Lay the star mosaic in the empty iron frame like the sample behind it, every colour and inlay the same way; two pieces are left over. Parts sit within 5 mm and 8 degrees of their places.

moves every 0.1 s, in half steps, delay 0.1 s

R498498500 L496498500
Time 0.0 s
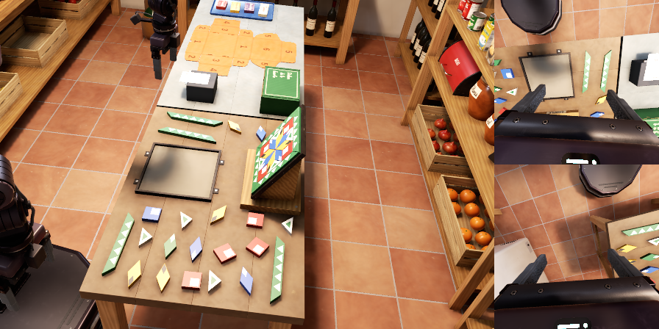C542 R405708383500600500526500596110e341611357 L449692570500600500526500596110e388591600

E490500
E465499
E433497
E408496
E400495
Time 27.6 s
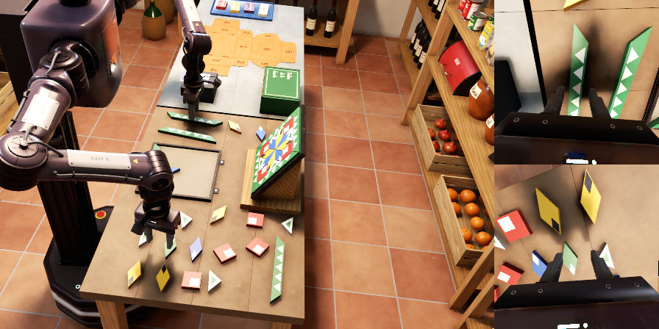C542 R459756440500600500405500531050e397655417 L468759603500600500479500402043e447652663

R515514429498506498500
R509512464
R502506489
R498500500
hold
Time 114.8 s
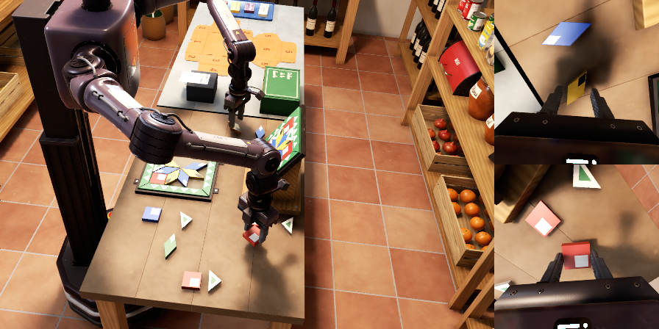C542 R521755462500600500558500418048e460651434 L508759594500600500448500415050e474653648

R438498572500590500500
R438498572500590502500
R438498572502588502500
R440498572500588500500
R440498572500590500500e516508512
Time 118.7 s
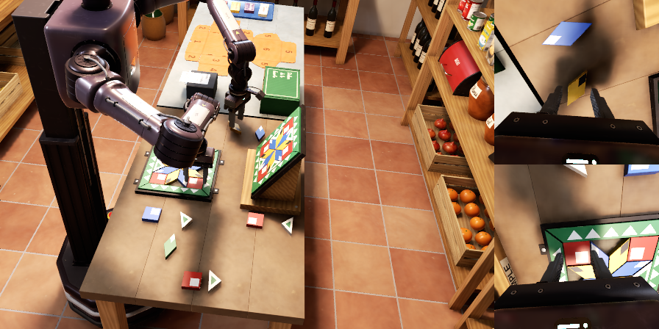C542 R477758514500600500400500509043e471662445 L508759594500600500448500415050e474653648

R515486425
R522494391500496500500
R525498377500496500500e412482427
R525500375500496500500e414480441
R526500379500496500500
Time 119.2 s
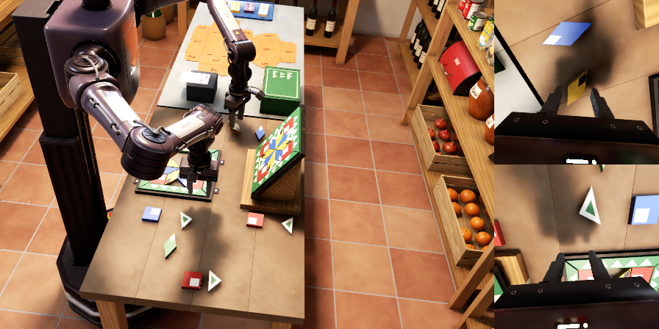C542 R483756488500600500400500506043e450657427 L508759594500600500448500415050e474653648

R526498379500496500500
R526498379498496500500
R526498379498496500500
R526498379500496498500
R526498379500496498500
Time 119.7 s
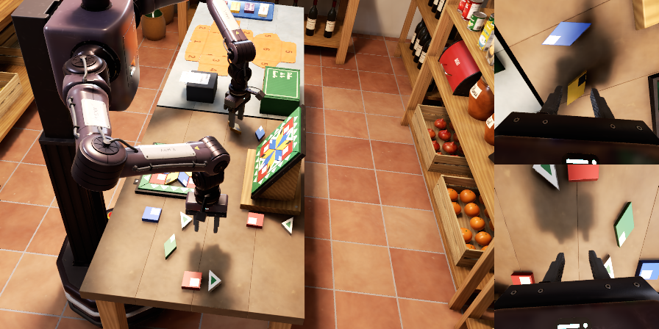C542 R490756454499600500400499503043e432656419 L508759594500600500448500415050e474653648

R526502379498496500500
R525506385498496500500
R517510416e512494500
R510512450500498498500
R505506479
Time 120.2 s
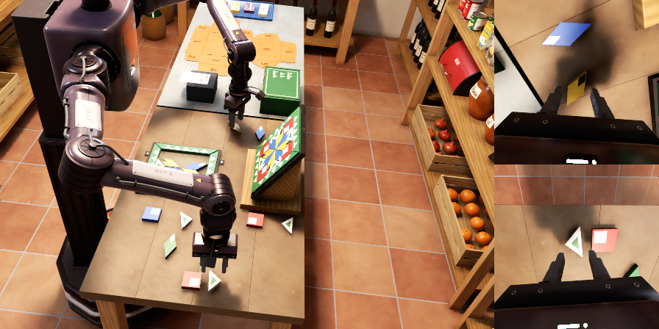C542 R497758426500600500400500500043e430656419 L508759594500600500448500415050e474653648

R499502496
hold
hold
hold
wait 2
R497498505
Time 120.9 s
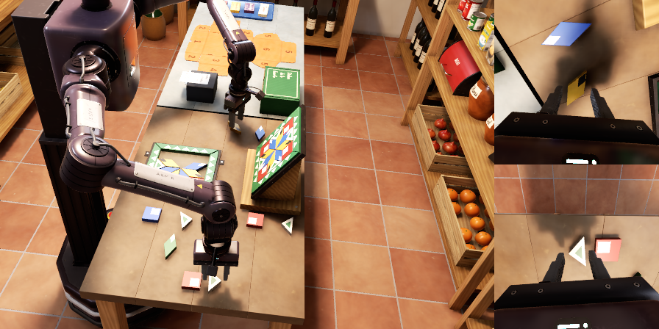C542 R497759424500600500400500499043e431656419 L508759594500600500448500415050e474653648

hold
hold
hold
R498512502
R499524504
R499526504498498500500
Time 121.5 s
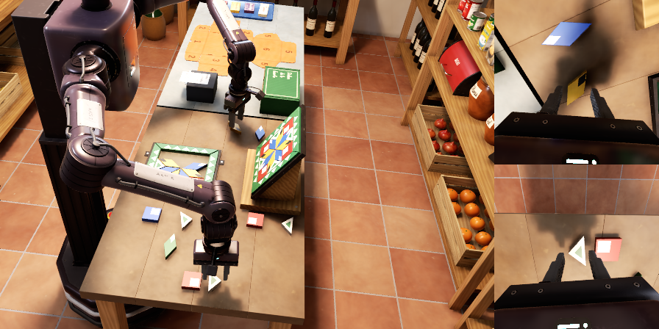C542 R497761424500600500400500499043e432657419 L508759594500600500448500415050e474653648

R498518502498498500484
R498508500500500500500
hold
hold
hold
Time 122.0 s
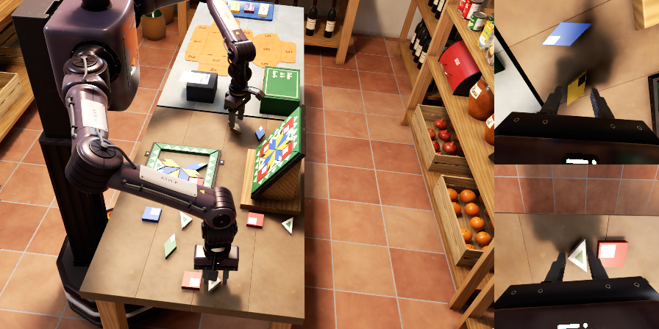C542 R497765424500600500400500499033e433657420 L508759594500600500448500415050e474653648

hold
R498494502
R498482502
R497468505
R491458520500492500500
R482456541500482500500
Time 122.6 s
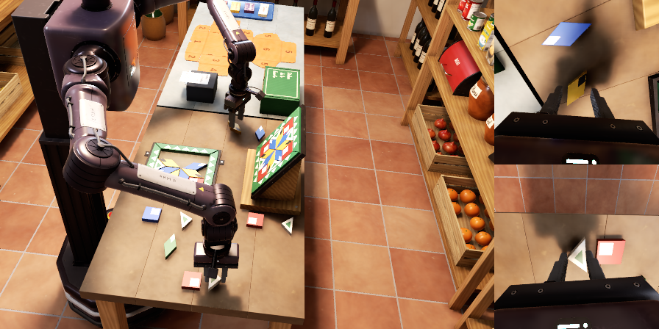C542 R497760425500600500400500498033e430656419 L508759594500600500448500415050e474653648

R470468578500464500500
R456482608500450500500
R448492623500444500500
R449498625500442502500
R451500625500442502500
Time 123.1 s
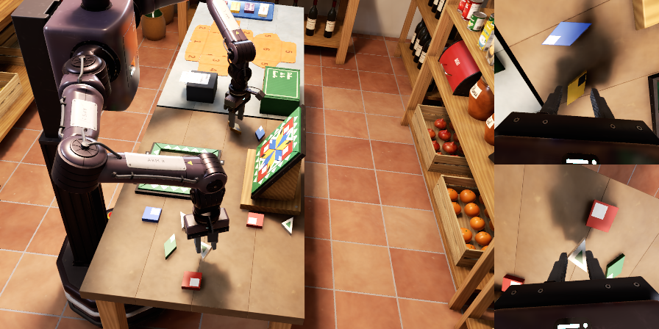C542 R487754450500600499409500458033e428656418 L508759594500600500448500415050e474653648

R452500623500444500500e552496512
R450498623500444500500e568496522
R450498623502442500500e580500532
R448500623502442502500
R450498623500444502500
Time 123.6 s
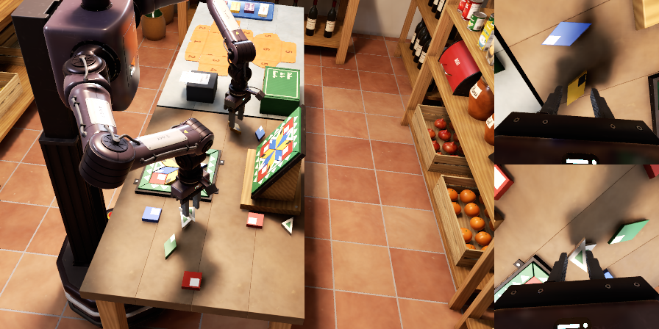C542 R474755484500600500445500417033e447656425 L508759594500600500448500415050e474653648

R448502623500444500500
R453506617500446500500
R463510589502458500500
R476514554502474500500e546512560
R488510524
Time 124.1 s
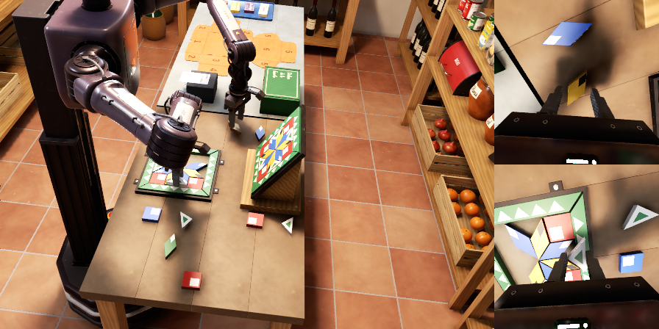C542 R462757513500600499488499401033e472661447 L508759594500600500448500415050e474653648

hold
R498500498500500500500
hold
hold
hold
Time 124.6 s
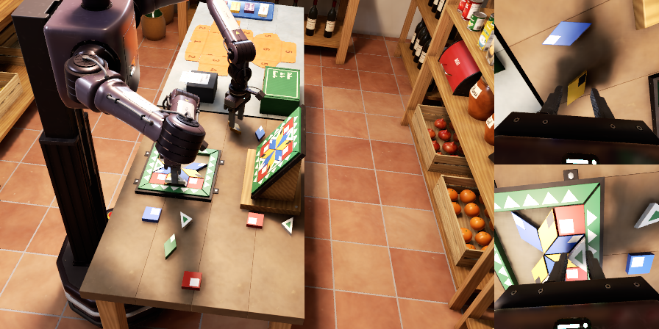C542 R462758515500600500491500400033e473661448 L508759594500600500448500415050e474653648

hold
R497500496
R499500496
hold
hold
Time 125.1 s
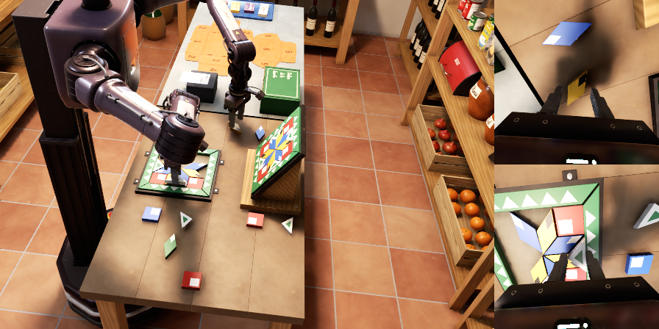C542 R462758514500600500491500400033e473661447 L508759594500600500448500415050e474653648

hold
R498504498
R500508498
R500510500502498500500
R498510500
R498510500
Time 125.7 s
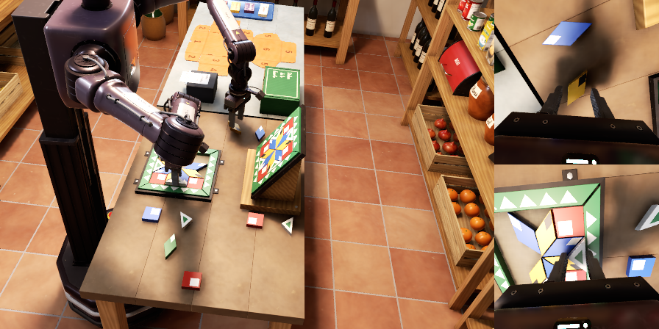C542 R462760514500600500491500400033e472663447 L508759594500600500448500415050e474653648

R498508500
R498504500
hold
R498500500
hold
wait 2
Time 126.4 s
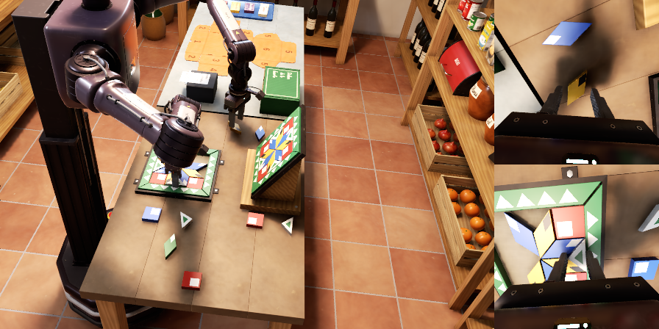C542 R462762514500600500491500400033e472663447 L508759594500600500448500415050e474653648

R498500500
R498502498500500500510
R496500499500500500507
hold
R498500500
R500498500
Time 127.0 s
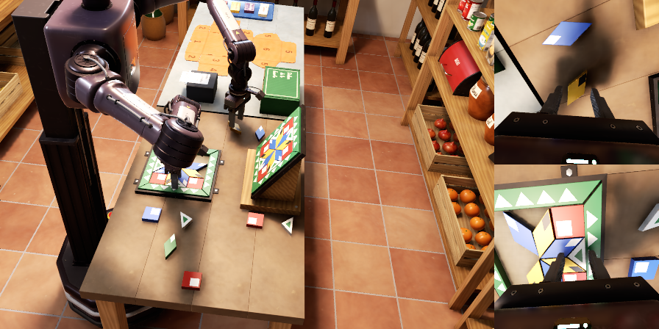C542 R462762514500600500491500400040e472664447 L508759594500600500448500415050e474653648

R498486500
R499474496500500500525
R501472484
R506476463
R515486425
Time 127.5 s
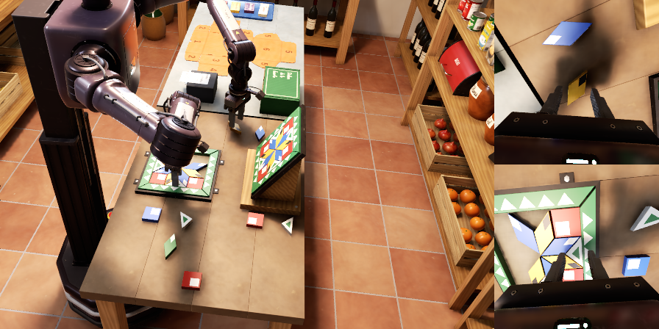C542 R463756510500600500491500400051e468660442 L508759594500600500448500415050e474653648

R522496391
R525498377
R523500375
R526500379
R526500381
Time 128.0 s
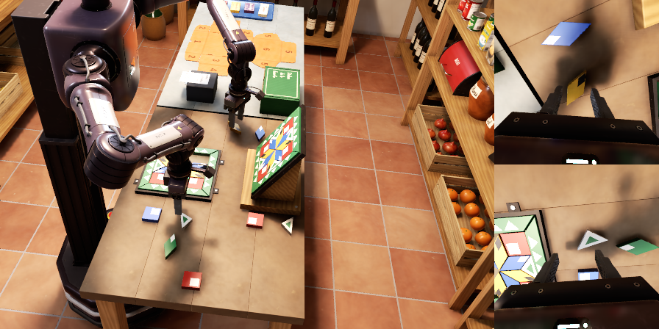C542 R470756478500600501491501400065e435657420 L508759594500600500448500415050e474653648

R528498380498498498500
R526498379
R524498379
R524500379
R526502379
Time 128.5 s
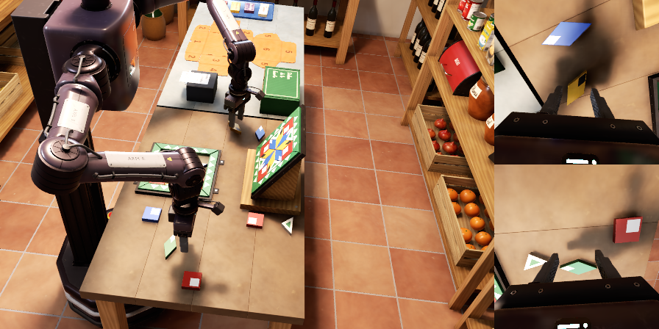C542 R477756444500600500492500400065e415657417 L508759594500600500448500415050e474653648

R525504387
R517510416
R510514450
R505508479
R501502496
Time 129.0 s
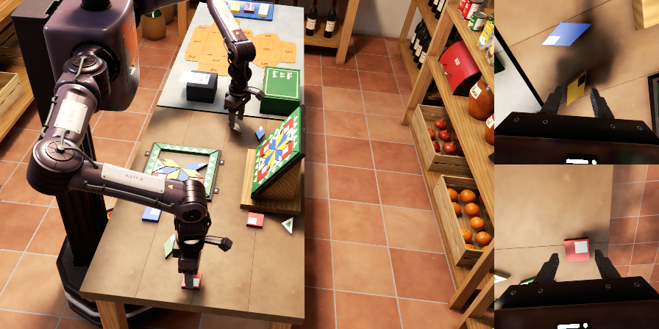C542 R482759424500600500492500400065e415657417 L508759594500600500448500415050e474653648

R498498502
hold
hold
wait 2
R499496504
hold
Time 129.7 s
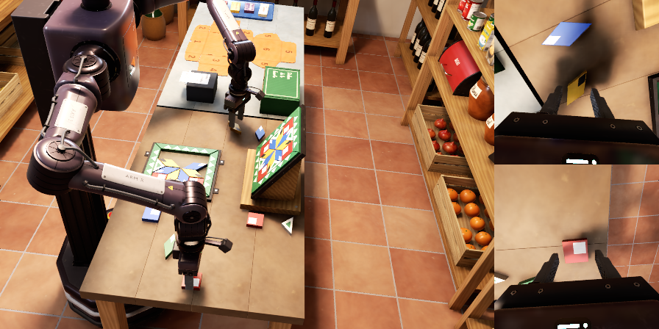C542 R482759424500600500492500400065e415657417 L508759594500600500448500415050e474653648

hold
R498498502
hold
L498506502
L498520502
L498526502
L498522502
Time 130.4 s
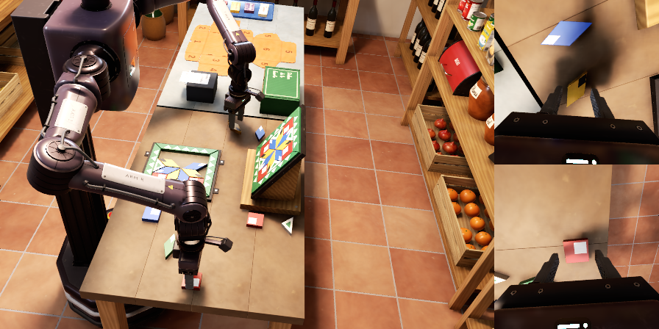C542 R482759425500600500492500400065e415657417 L508762594500600500447500415050e474655647

L498514502498500498477
hold
L498500502500500500500
hold
L498498500
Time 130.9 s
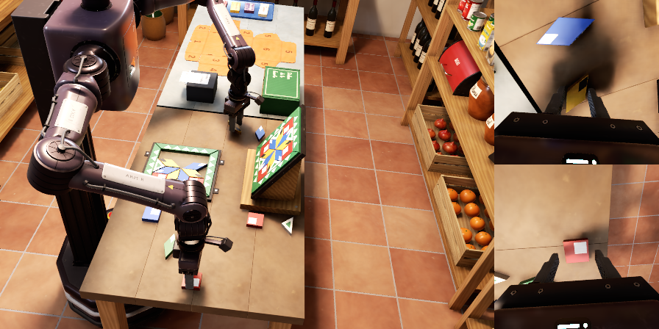C542 R482759425500600500492500400065e415657417 L508765594500600500447500415033e474656647

hold
L498490502
L498476502
L493462495500492500500
L485456484500480500500
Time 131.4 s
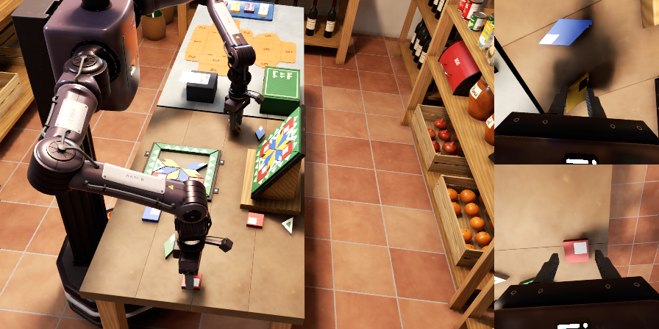C542 R482759425500600500492500400065e415657417 L508761594500600500448500414033e474654648

L470462464500458500500
L450474439500430500500
Re506500499 L437488423500412500500e523518466
L435496419500406500500e528520457
L435500419500404500500
